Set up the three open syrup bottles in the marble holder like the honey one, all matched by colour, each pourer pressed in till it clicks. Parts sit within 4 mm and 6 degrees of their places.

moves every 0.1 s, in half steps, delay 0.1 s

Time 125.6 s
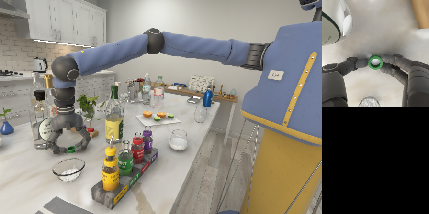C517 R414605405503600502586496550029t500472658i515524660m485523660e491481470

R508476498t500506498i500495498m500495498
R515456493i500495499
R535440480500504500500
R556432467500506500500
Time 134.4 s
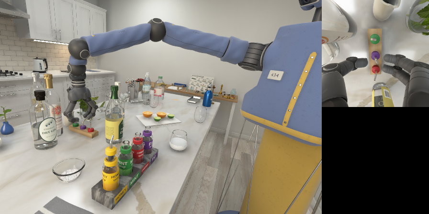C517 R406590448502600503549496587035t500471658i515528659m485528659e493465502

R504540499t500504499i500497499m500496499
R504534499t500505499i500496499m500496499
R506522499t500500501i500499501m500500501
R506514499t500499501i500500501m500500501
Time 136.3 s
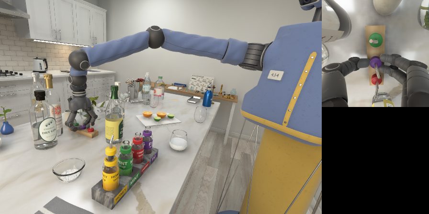C517 R406600448502600504549496587020t500477657i515520659m485520659e491473501

R504492499t500522487
R504474499t500524486i500478489m500478488
R504452499
R510426488500496500500i500478488
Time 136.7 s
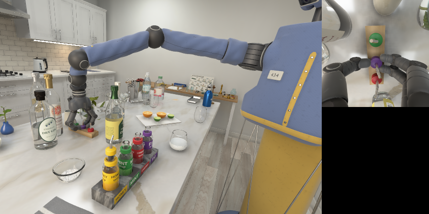C517 R406596448502600504549496587019t500479658i515520660m485520660e492470502

R521410473500488500500
R531406452500476500500
R540418438502466498500
R547430424502460498500
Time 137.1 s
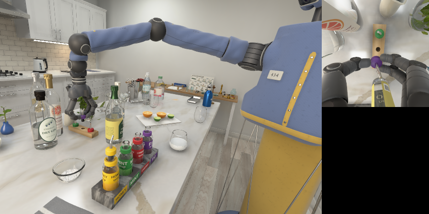C517 R410580442501600504540496591019t500479658i515520661m485520661e493461503

R550438418502458500500
R554444417502458500500
R558448416500458498500e508460451
R562452419500458498500
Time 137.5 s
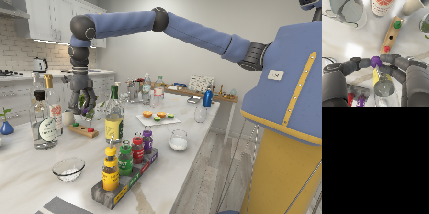C517 R421565423500600505506495600019t500479658i515520661m485520661e496447494

R567454422500458498500
R577458428500458498500
R587462438500458500500
R596464451500458500500
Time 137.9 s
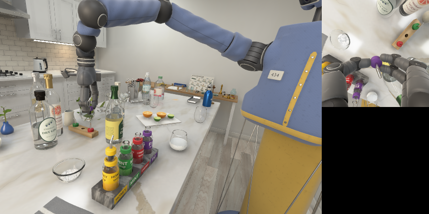C517 R437557406499600505474495596019t500479658i515520661m485520661e499438489

R602470462500460498500
R607476475500468498500e513472512
R610484489500478498500e510476520
R613488500500488498500
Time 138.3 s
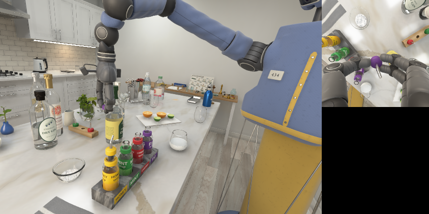C517 R456551400497600505450494586019t500479658i515520661m485520661e502432491

R614494508
R613500511
R609504511
R596512510e501504514
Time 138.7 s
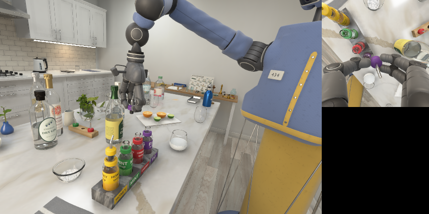C517 R484551401496600505445494583019t500479658i515520661m485520661e504429500

R581520507
R550524504
R520526500t500523486i500478486m500477486
R506518499
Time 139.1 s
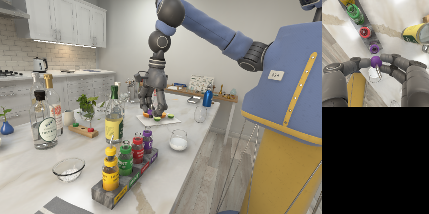C517 R498555403497600505445494584019t500479658i515520661m485520661e503431500

R504508499
hold
hold
hold
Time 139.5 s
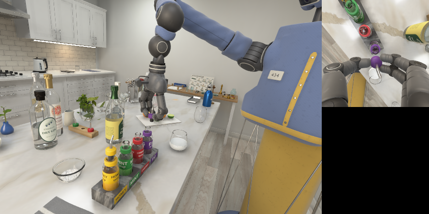C517 R498558403498600505446495584019t500479658i515520661m485520661e503431500

hold
hold
hold
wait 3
R495506495
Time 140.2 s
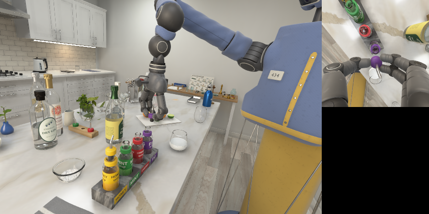C517 R498558403498600505446495584019t500479658i515520661m485520661e503431500

R485514489
R485516489
R492514493
R499512496
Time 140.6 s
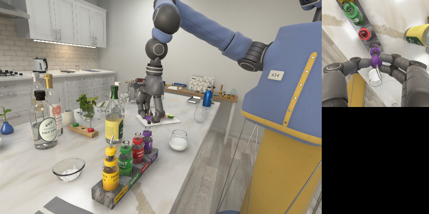C517 R495560401498600505446495584019t500479658i515520661m485520661e502433498

R504510499
R504512499
R502514500
R502508500
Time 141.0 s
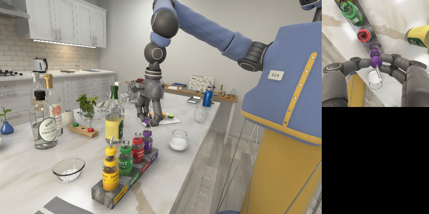C517 R495564401498600505446495584019t500479658i515520661m485520661e501435497

hold
hold
R504508499
R504520499
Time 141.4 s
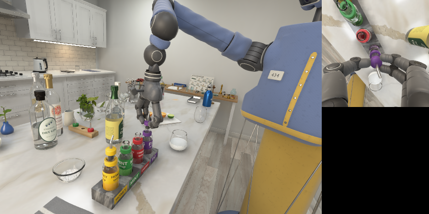C517 R494565401498600505446495584019t500479658i515520661m485520661e500437497

R504524499e494514491
R502522500
R504528499t500524485i500478488m500478488
R502532500
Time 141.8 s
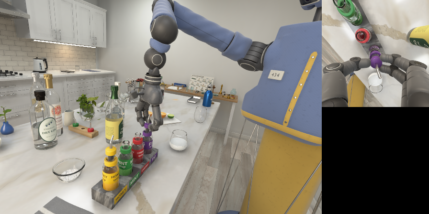C517 R495568401497600505446495584019t500478657i515520660m485520660e499438496

R502532502
R502528502t500521488
R502526502
hold
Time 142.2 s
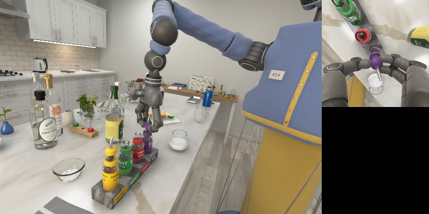C517 R495569401497600505446494584015t500480654i515518657m485518657e499438495

hold
R502512502
R502498502
R502486502
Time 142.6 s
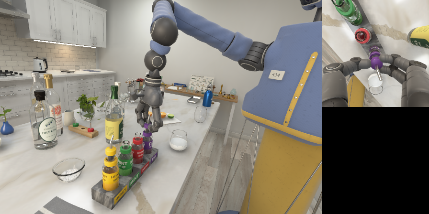C517 R494569401497600505446494584015t500480655i515518657m485518658e499438496

R504474501
R506472499
R506478499
hold
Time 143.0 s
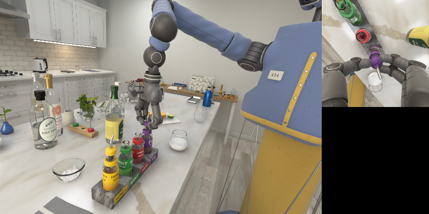C517 R494566401498600505446495584016t500480656i515518659m485518659e500436497

R504492499
hold
hold
hold
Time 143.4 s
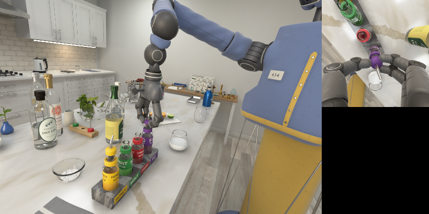C517 R494565401498600505446495584016t500480656i515518659m485518659e500436497

hold
hold
R504498499
hold
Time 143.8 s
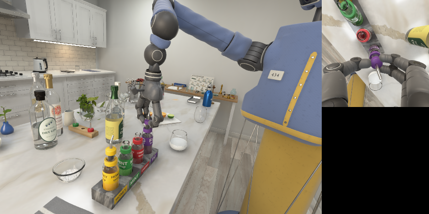C517 R495565401498600505446495584016t500480656i515518659m485518659e500436497

hold
hold
R504504499
R504512499
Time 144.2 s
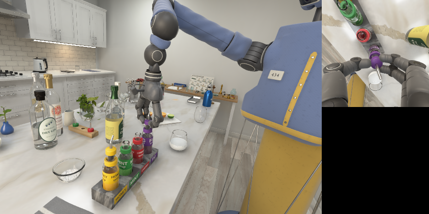C517 R495565401498600505446495584016t500480656i515518659m485518659e500436497

R502514500
R502510498
hold
hold
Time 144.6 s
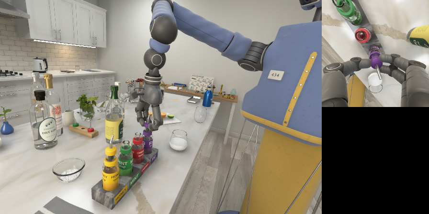C517 R494568401498600505446495584016t500480656i515518659m485518659e499438496

hold
R504498499t500518491i500483492m500484492
R504500499t500507497i500493497m500493497
Rt500499500i500500501m500500501
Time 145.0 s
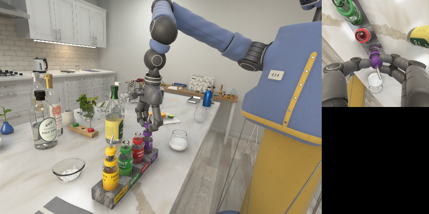C517 R495568401498600505446495584016t500480656i515518659m485518659e499438496

R502494500t500498500i500502500m500502500e502496500
R502476500t500498500i500503500m500503500
R502454500t500497499i500504499m500504499
R502424500t500495501i500506500m500506500
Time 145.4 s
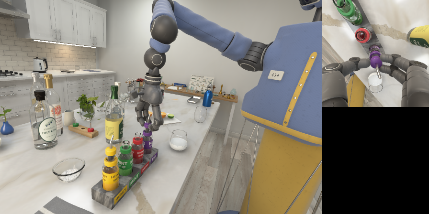C517 R494565401498600505446495584022t500476657i515521660m485521660e501435497

R500406502500502500500
R489396506502512500500e523452522
R470398515502524500500t500499501e527450519
R450412523502538498500e532442516
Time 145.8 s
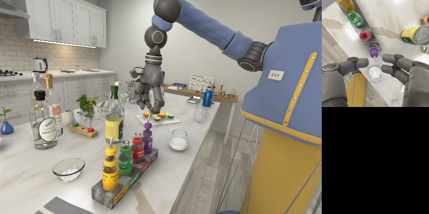C517 R492545402498600505451495587031t500472658i515526660m485526660e506424502

R434426535502552498500e526454517
R423438541502558498500e513482522
R416452545502560498500e512486516
R410464548502562500500e511484506
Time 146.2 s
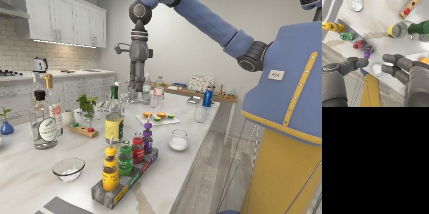C517 R479531409501600505483495598032t500472658i515526660m485526660e510417506

R408468546502562502500e503496505
R410476548500560500500e491514506
R409484550500560500500
R407488551500562500500
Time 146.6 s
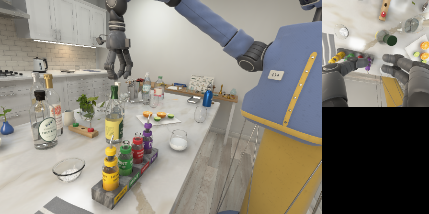C517 R458524420505600503529495595032t500472658i515526660m485526660e511416509

R406490549500562500500e489516486
R407490551500562502500e493506477
R411492550500560502500e487518476
R410498548500560502500
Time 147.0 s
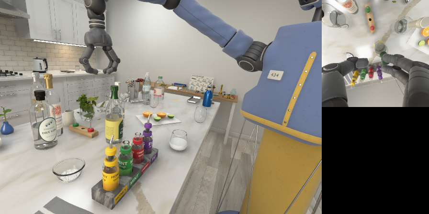C517 R434522433508600499574495567032t500472658i515526660m485526660e509420507

R407504551500560502500
R409512550500560502500
R412524548500558502500
R421544544500548502500
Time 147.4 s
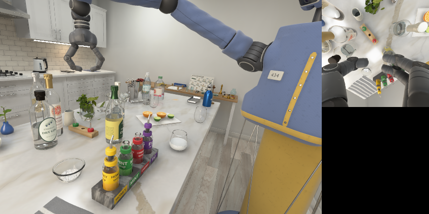C517 R412525444507600495596494526032t500472658i515526660m485526660e503430501

R434562535501536504500
R451582527501520504500
R465594520501508504500
R476602513
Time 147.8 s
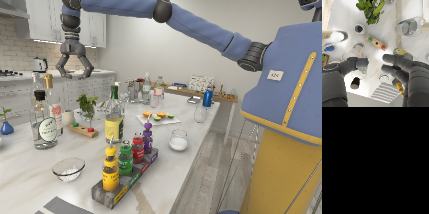C517 R399537451506600494600494504032t500472658i515526660m485526660e499441497

R486604509
R491608506
R497608503
R500602500
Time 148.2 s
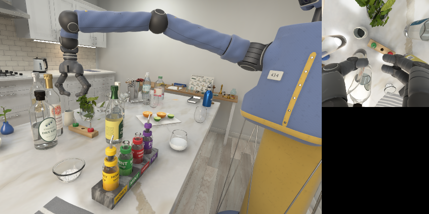C517 R394564454505600494600495502032t500472658i515526660m485526660e493459497

R502588500
R504564501
R504540501
R506516499
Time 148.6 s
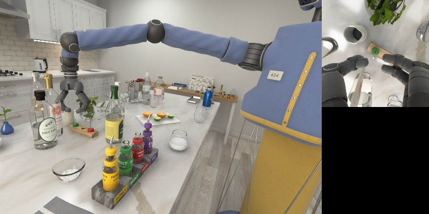C517 R393581454505600494600495503032t500472658i515526660m485526660e492467497

R506504499
hold
hold
R504512499
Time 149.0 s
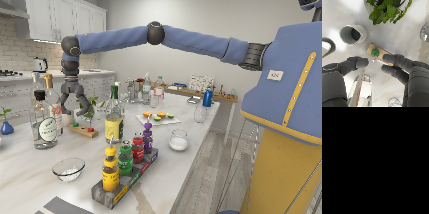C517 R393584454504600494600496503032t500472658i515526660m485526660e492468498

R504530501
R504540501e492556483
R504542501e494554481
R504542501e494546481
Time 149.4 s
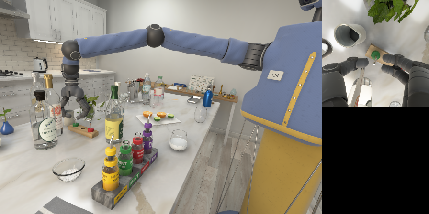C517 R393591454505600494600496503032t500472658i515526660m485526660e491475498

R504532499e495538478
R504520499
R506514501
R506508501
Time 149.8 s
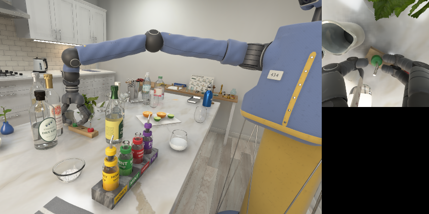C517 R393598454505600494600496503032t500472658i515526660m485526660e491479497

R506504501
R504500499
Rt500500501
hold
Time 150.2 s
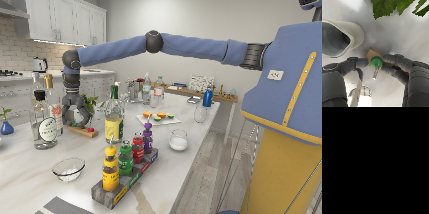C517 R393599454504600494600496503031t500472658i515526660m485526660e491480497

hold
Rt500505501i500495500m500495500
R506502501
Ri500495500m500495500
R506500501i500495500m500495500
Rt500498500i500496500m500495500
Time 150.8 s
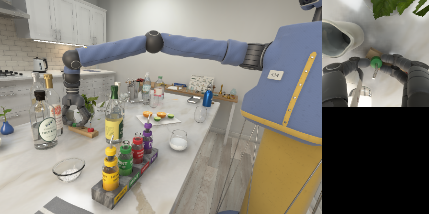C517 R393599454504600494600496503023t500477658i515522660m485522660e491480498

R504500499t500497500i500495500m500501500
Rt500503499i500497499m500497498
Rt500514494i500490495m500489494
R504498499t500522488i500484491m500482490
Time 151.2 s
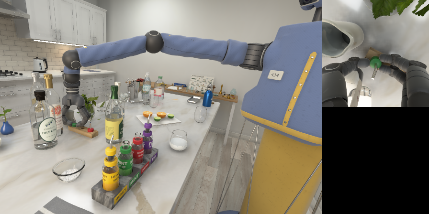C517 R393599454504600494600496503020t500476658i515519660m485520660e491480497

R504492499t500523486i500481489m500480489
R504476499t500524486i500479489m500478489
R506454499
R509426496500504500500t500524485i500478488m500477488
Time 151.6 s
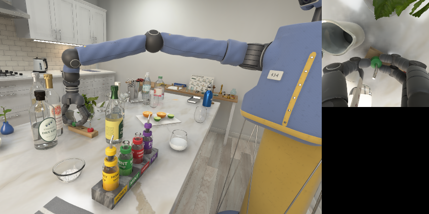C517 R393596454504600494600496503019t500478658i515519660m485520660e491479497

R513406493500512500500i500478487m500477487
R523398483500524500500
R533400472500534498500
R543408462500548498500
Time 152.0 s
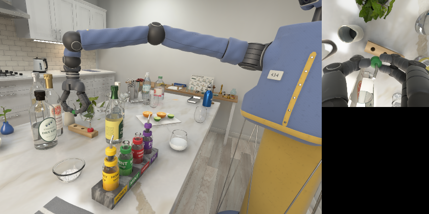C517 R397574450503600493599496486019t500478658i515519661m485520661e493465505

R550418455502558498500
R555428449502560498500e510460508
R559432442500562498500e513444501
R565438439500562498500e512452499
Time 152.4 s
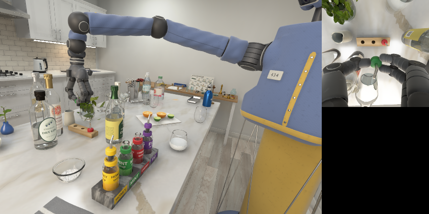C517 R407560441500600493586496449019t500478658i515519661m485520661e495458511

R566444437500562498500e509462494
R566450437500562498500e508464490
R568454434500564498500e509462484
R570458434498564498500e508464480
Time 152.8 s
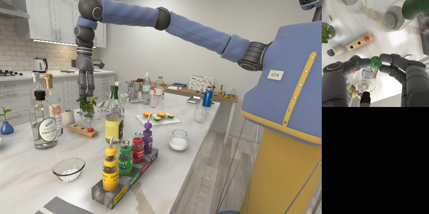C517 R422547426496600494547496412019t500478658i515519661m485520661e499444512

R571458431498562498500e509464476
R572462433500562498500e507468468
R573464431500562498500e505474464
R573468431498562498500e506470460
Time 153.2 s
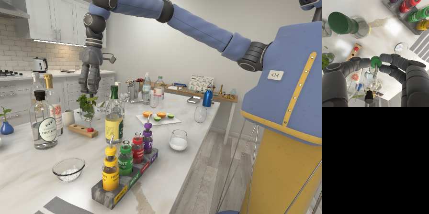C517 R438539411494600496501496400019t500478658i515519661m485520661e502435506

R573472429498564498500e508468453
R573476429500564498500e511466445
R575478429500562498500e506476443
R577484428500562498500e508476441
